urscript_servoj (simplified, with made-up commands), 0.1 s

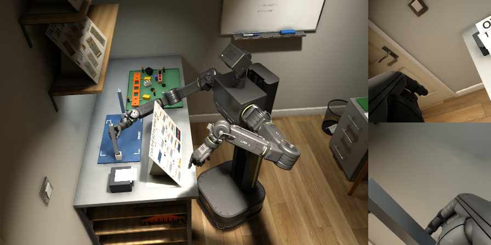R joints 46 32 -36 66 111 -17 24, 732 -182 173, 40 91 -5, 92 -40 1, 8, tips 12 24 104, 13 51 105, 5 38 53, -9 36 47, -18 35 43. L joints 134 73 -106 118 87 -81 45, 468 301 324, 0 0 -100, -100 0 0, 60, tips 13 11 103, 13 -88 104, 5 -37 62, -9 -34 55, -18 -33 51. Torso joints 692. Base. Camera 903 1028 1386, -32 -65 -69, -89 46 -2
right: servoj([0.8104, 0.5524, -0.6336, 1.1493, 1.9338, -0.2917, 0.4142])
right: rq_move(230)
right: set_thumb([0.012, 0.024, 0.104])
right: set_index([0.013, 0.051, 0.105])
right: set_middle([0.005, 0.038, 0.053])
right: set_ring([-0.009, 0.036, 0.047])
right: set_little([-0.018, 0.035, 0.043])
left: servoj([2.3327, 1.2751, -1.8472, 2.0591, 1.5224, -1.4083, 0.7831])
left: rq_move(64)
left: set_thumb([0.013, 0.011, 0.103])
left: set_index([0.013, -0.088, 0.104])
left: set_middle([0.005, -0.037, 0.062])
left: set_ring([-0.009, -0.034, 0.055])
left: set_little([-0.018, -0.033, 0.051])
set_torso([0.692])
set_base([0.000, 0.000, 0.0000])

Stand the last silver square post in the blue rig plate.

right: servoj([0.7909, 0.5351, -0.5868, 1.1237, 1.9813, -0.3052, 0.4283])
right: rq_move(255)
right: set_thumb([0.014, 0.039, 0.099])
right: set_index([0.015, 0.036, 0.099])
right: set_little([-0.018, 0.034, 0.043])
left: rq_move(65)
left: set_thumb([0.013, 0.010, 0.103])
left: set_index([0.014, -0.089, 0.104])
left: set_ring([-0.009, -0.034, 0.056])
set_base([0.000, 0.000, 0.0002])
